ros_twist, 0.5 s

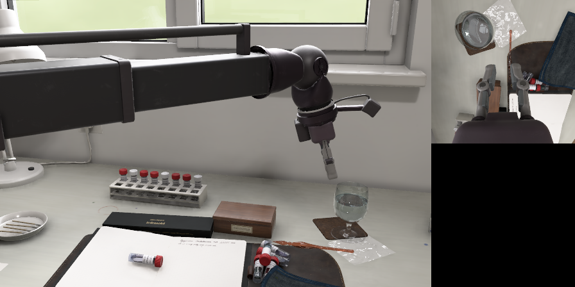R 920 -3 165, 26 -13 -96, -60 -80 -5, 20. Camera 360 -555 459, 47 83 -30, 87 -50 -1

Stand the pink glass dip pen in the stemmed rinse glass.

twist: {linear: {x: -0.019, y: -0.007, z: -0.013}, angular: {x: 0.26, y: 0.44, z: -0.08}}
gripper: {position: 0.020}
